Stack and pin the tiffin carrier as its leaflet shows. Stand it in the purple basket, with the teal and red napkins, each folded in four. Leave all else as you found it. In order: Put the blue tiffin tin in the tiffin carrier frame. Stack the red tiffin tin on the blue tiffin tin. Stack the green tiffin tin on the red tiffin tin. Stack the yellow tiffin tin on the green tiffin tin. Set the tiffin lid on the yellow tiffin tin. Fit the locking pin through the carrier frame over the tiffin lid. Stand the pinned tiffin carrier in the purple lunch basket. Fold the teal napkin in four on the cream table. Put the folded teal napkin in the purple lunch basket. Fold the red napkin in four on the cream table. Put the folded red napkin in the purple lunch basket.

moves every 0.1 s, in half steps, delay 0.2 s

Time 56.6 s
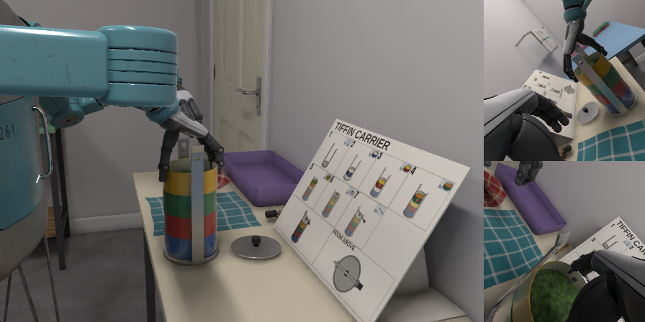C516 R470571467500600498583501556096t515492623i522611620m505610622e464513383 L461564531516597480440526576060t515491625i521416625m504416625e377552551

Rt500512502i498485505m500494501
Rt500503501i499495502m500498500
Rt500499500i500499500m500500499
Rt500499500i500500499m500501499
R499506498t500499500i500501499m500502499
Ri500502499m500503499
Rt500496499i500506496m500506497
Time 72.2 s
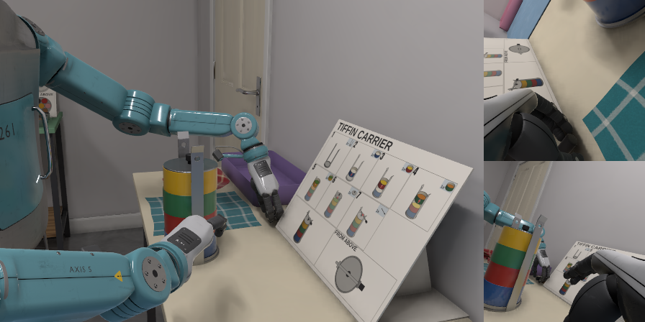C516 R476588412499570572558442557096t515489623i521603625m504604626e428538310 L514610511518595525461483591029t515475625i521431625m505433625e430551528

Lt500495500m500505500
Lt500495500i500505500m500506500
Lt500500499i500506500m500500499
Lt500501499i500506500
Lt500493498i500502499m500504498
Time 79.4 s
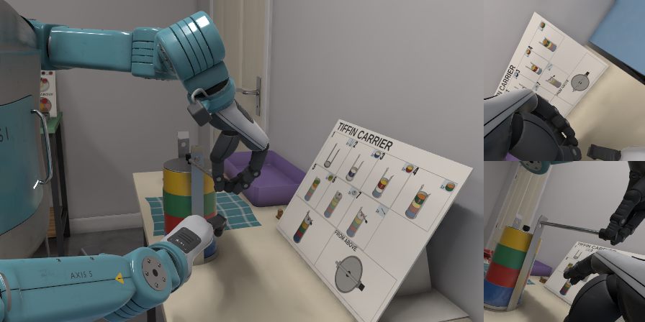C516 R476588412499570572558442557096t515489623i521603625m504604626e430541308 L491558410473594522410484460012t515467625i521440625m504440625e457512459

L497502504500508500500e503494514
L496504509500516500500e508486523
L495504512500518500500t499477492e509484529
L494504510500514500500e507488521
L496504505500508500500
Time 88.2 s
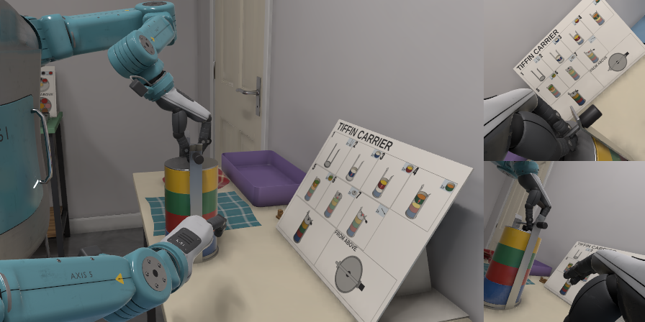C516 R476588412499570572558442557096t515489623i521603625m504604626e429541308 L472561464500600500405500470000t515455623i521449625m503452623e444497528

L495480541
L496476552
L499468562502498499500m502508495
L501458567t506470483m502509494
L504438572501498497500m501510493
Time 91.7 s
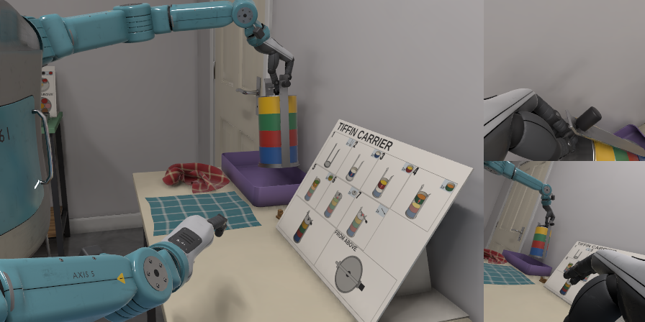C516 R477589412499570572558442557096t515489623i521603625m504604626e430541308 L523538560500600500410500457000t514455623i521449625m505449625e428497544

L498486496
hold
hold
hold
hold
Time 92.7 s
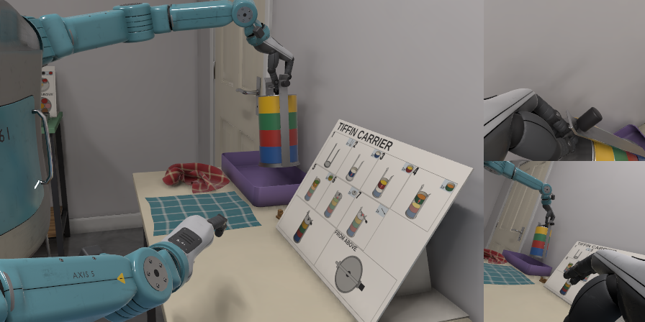C516 R476589412499570572558442557096t515489623i521603625m504604626e430541308 L522537560500600500410500457000t514455623i522450625m505449625e428497544

hold
hold
hold
hold
hold
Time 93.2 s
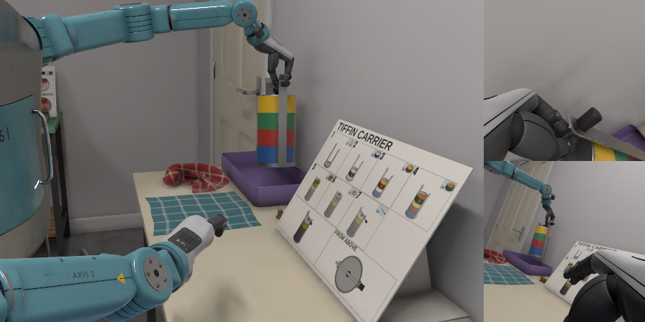C516 R476589412499570572558442557096t515489623i521603625m504604626e430541308 L522537560500600500410500457000t514455623i522450625m505449625e428497544

hold
hold
hold
hold
hold
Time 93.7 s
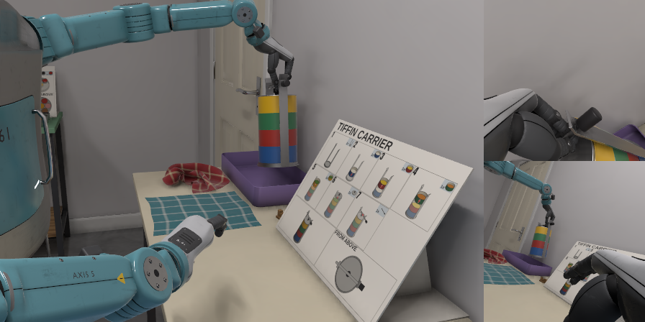C516 R476589412499570572558442557096t515489623i521603625m504604626e430541308 L522537560500600500410500457000t514455623i522450625m505449625e428497544

hold
L498504496
L500522496
L501536497
L501540497
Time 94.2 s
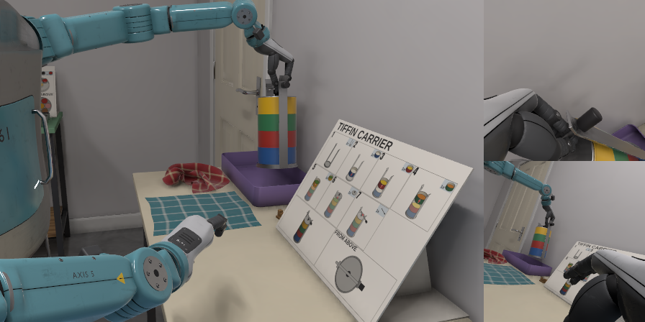C516 R476589412499570572558442557096t515489623i521603625m504604626e430541308 L523539560500600500410500457000t514455623i522450625m505449625e428497544

L499540498
L499536498
L498528496
L498520496
L499512498
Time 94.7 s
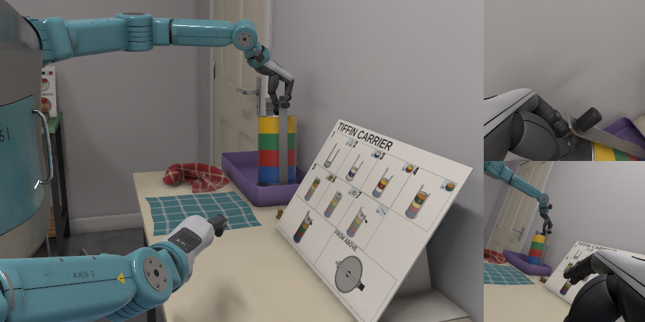C516 R476589412499570572558442557096t515489623i521603625m504604626e430541308 L523553560499600500410499457000t514455623i522450625m505449625e428502545

L499506498
L500498496
L500494491
L501496484e499494498
L504498478e503496496
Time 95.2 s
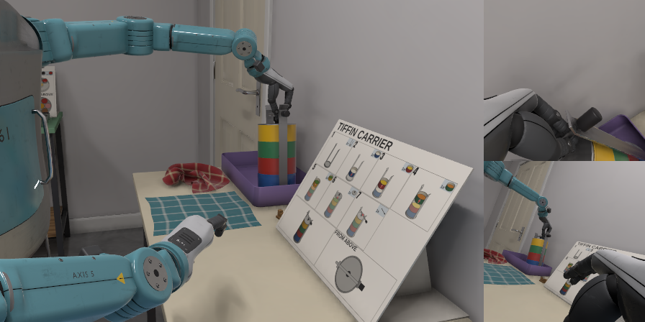C516 R476588412499570572558442557096t515489623i521603625m504604626e430541308 L523558559500600500410500457000t514455623i522450625m505450625e428504545

L507500474e506496495
L507500471e508496494
L506500472e504500495
L504500478t507470483e503500496
L502496486e505498497
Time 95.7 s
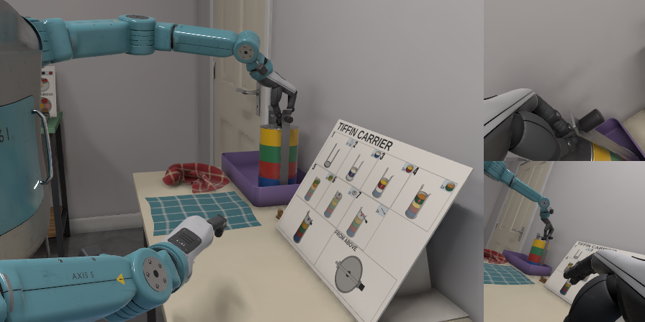C516 R476589412499570572558442557096t515489623i521603625m504604626e430541308 L525559553500600500410500457000t514455623i522450625m505450624e430504544

L502496495e501494497
Li497524487
L497494499
hold
hold
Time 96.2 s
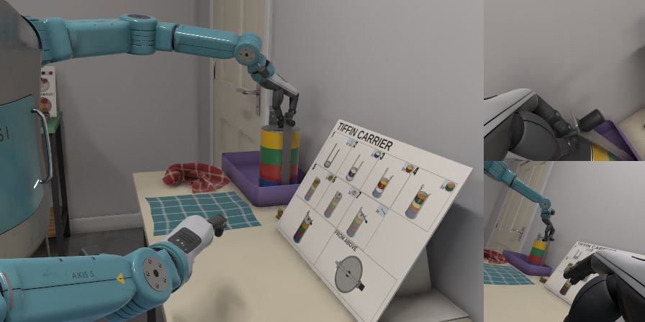C516 R476588412499570572558442557096t515489623i521603625m504604626e430541308 L526560551500600500410500457000t514455623i521450625m505451624e431504543

L500500500t505477488i498518491m500506496
Lt502492497i499506498m500502499
L498498501t500501500i500499500m500499500
Lt500501500i500499500m500499500
Lt500501500i500499500m500498500
Lt500504500i500496499m500496500
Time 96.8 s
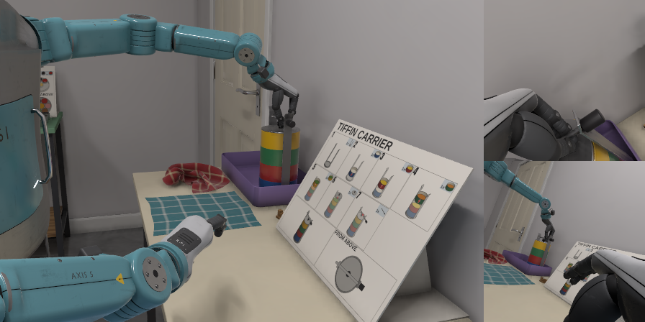C516 R476588412499570572558442557096t515489623i521603625m504604626e430541308 L526560550500600500410500457000t514456623i521448626m504450624e431504543

Lt501511501i500488501m500490501
Lt501520501i500486500m500484501
Lt501515501m500486500
Lt500508500m500492500
hold
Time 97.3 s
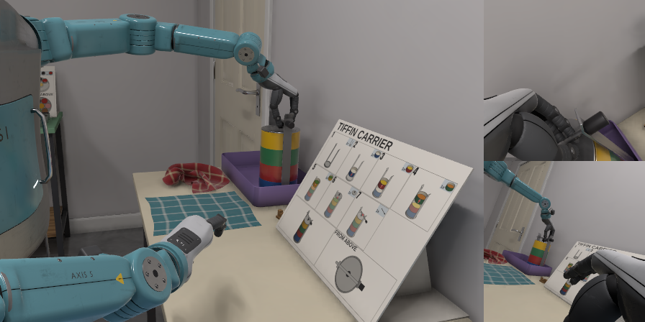C516 R476588412499570572558442557096t515489623i521603625m504604626e430541308 L525560551500600500410500457014t515467624i521437626m504439625e431504543

hold
L500498500i500499499
L500482500
L500464500t500502500i500498500m500499500
L500446500
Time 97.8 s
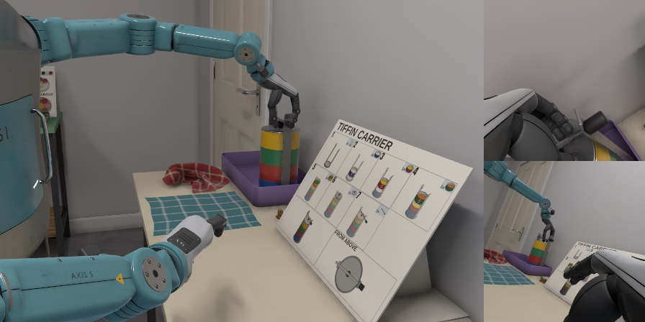C516 R476589412499570572558442557096t515489623i521603625m504604626e430541308 L525559551500600500410500457028t515475624i521432625m504431625e431503543

L500438500m500498500
L500446500m500499500
L500462500
L500480500
hold
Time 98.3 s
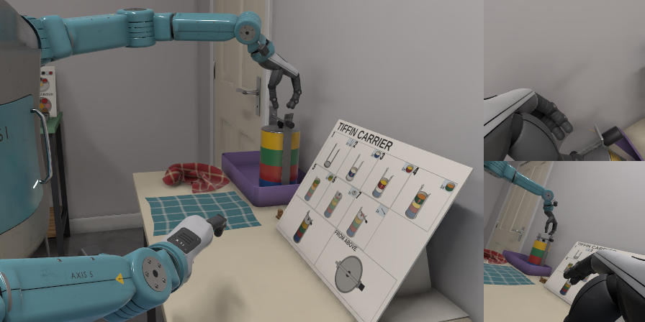C516 R476588412499570572558442557096t515489623i521603625m504604626e430541308 L525546551500600500410500457032t515476624i521430625m504430625e430499543

L500500500
hold
hold
hold
L501502502
hold
L501502502
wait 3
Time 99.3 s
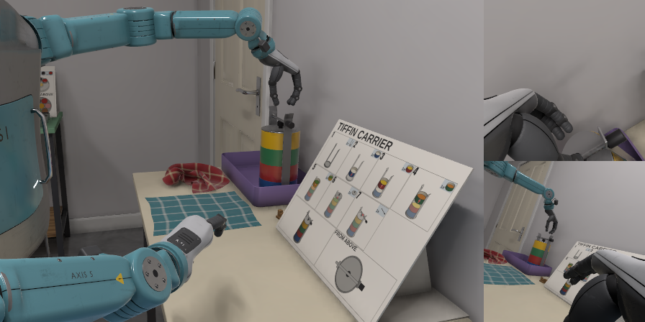C516 R476588412499570572558442557096t515489623i521603625m504604626e430541308 L526545551500600500410500457032t515476624i521430625m504430625e431499543

Lt500503501i499495501m500503498
Lt500513502i498484502m500516488
Lt501525501i496476501m501524471
Lt501528499i495471497m502523461
Lt501524497m502509466
Li498489497m501502482
Lm500501492
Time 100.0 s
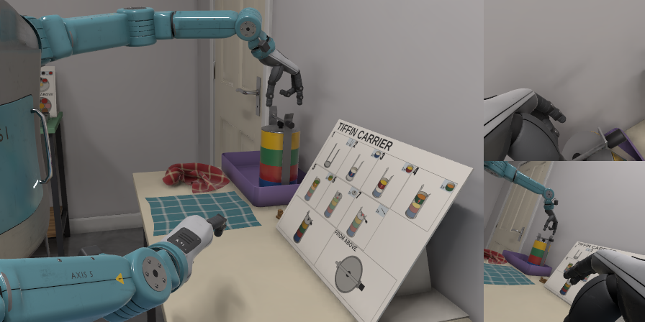C516 R476588412499570572558442557096t515489623i521603625m504604626e430541308 L526545551500600500410500457059t515503625i517401626m506456590e431499543

Lm500501495
hold
hold
Ri499502499m500492500
Rt500499500i497502499m500465492
Ri495503499m501445469
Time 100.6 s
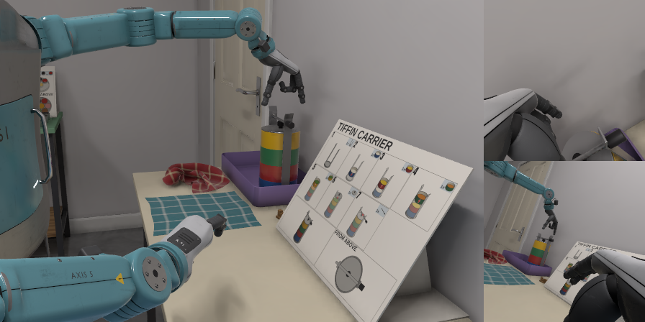C516 R476588412499570572558442557096t515489623i521603625m504604626e430541308 L526545551500600500410500457072t516512623i516394624m506457575e431499543

Rm502452453
Rt500499500m502475459
hold
Rm500499492
hold
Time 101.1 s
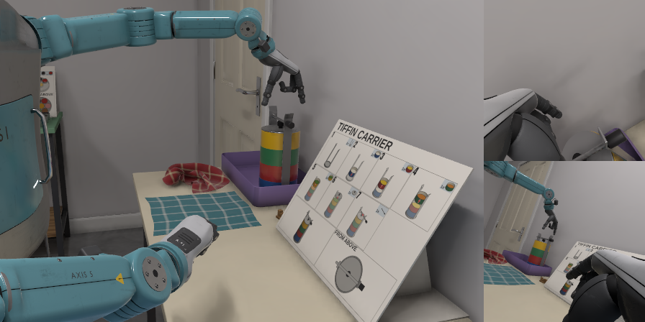C516 R476588412499570572558442557071t515488623i516605624m506544582e430541308 L526545551500600500410500457072t516512623i516394624m506457575e431499543

Rm500500499
hold
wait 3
R502494486487504505500t500503501i499498501 L498482496
R502488470475508509500t500506502i499494502 L493464486500502500500t499498501i499502501
R502484461469510510500t500509502i500491502e503460485 L479464457499506503500e483478507
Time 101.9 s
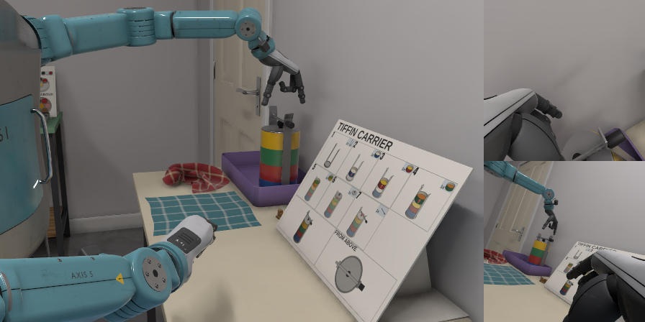C516 R476588411499572569559445559071t515488623i516605624m506543574e430539307 L526544551500600500410500457072t516512623i516394624m506457575e430499543

R502484461465510511500t500504501i500498501e518414484 L465478426500510504500t500496501
R507478453460514514500t500504500i500497500e531386490 L459490409498512505500t500495501i500504501
R504480453462512513500t500502499i500497499 L456496403498514505500t500488503i500511503m500500497
R501486459464510512500t500503500 L455500402499514507500t500497501i500501500m500500499
R504486460464512512500t500503500i500496500 L454502400499512507500t500491502i500506501m500500498
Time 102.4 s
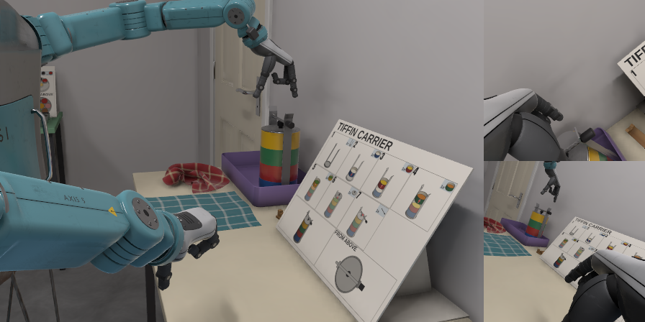C516 R477585399496589545570470565058t515497625i515596626m506543574e434517303 L516539532497600500406497465061t515506625i515403626m506457574e425495545

R505486459465512511500t500504500i500495500 L455508402497512506500t500504498i500494498m500500502
R504486460465510511500t500506500i500494500e513428520 L455514402497514506500t500501499i500496498e506492495
R505486461464510512500t500509500e509444518 L456522403497514508500t500502499i500493498e512488489
R505488461464510514500t500505500i500495500e505460513 L456528403499514507500t500497499
R505488461464510514500t500503500i500494500e507476512 L460536406499514507500i500496498
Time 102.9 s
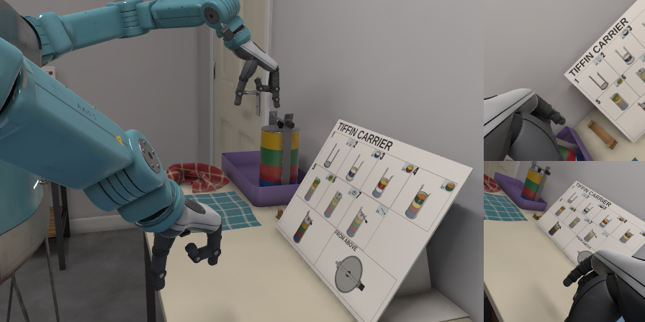C516 R478581387489598516579499562047t515504625i515589625m506543574e438497308 L504541506491600500403491477057t515503625i515407627m506457574e426493545

R503488462465510511500t500505500i500494500e505484509 L459542409499514507500t500497499i500499498
R503488467469510510500t500508500i500495500e506492508 L459542409497514506500t500497500i500497499
R503490471473508509500t500499500i500498500e507502505 L458546411497512506500t500487501i500507501m500500497
R502492483485506506500t500506499i500490499m500500498e505500504 L460544410498512505500t500496500i500498499m500500499
R499500494t500500499i500498500m500501500 L459546409499514507500t500496500i500504499
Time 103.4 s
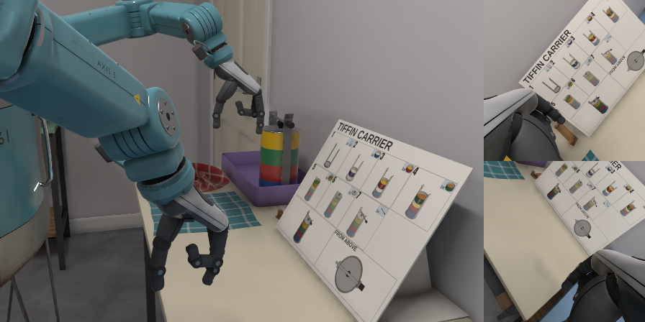C516 R478578376479597489583524551036t515512625i515581625m506543574e439493310 L492552481486599500402486489050t515496624i515406627m506457574e433493539

Rt500503499m500500501 L459546409499514507500i500504498m500500501
Rt500501500m500500501 L460544410498514505500t500497500i500508499m500500501
Ri500501500 L458544411497512506500t500491500i500504501m500499500
L460544410497512506500t501480498i501514500m500500497
L460544410498514505500t500498500i500504500m500500501e546514428
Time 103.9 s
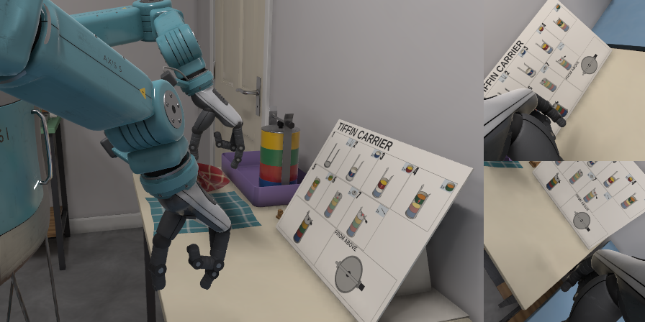C516 R478578375478597487583526549033t515514624i515579625m506544574e440493310 L482563460481598502402481500041t516492624i515414625m506457574e444495529

L460544410498514505500t500502500i500500499m500500501
L460542415498512505500t499504500i499500499m500500502
L465540424498510505500t499501500i499501500
L474530441499508503500i500502500
L482518462499506503500
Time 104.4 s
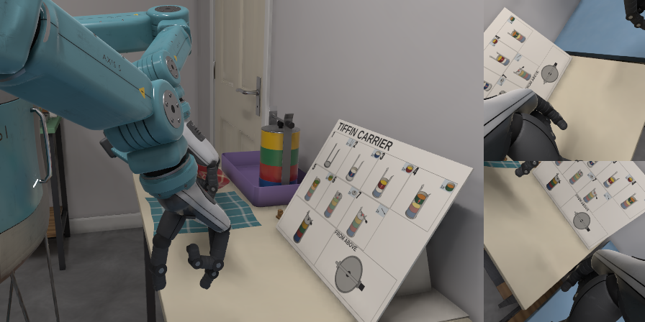C516 R478578375478597487583526549032t515514624i515579625m506544574e440493310 L470576434476597504404475512031t515484624i515421625m506456574e457502506

L491508482
hold
hold
L502500499
hold
L500500500
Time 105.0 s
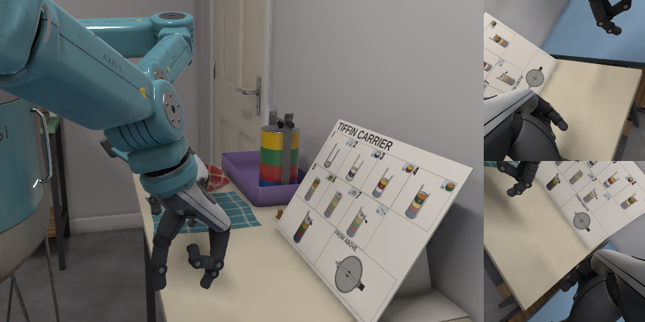C516 R478578375478597487583526549032t515514624i515579625m506544574e440493310 L467578429474597504405474515031t515485624i515421625m506456574e459504502

B500505501
B499513502
B498522502
B497531503
B496539505
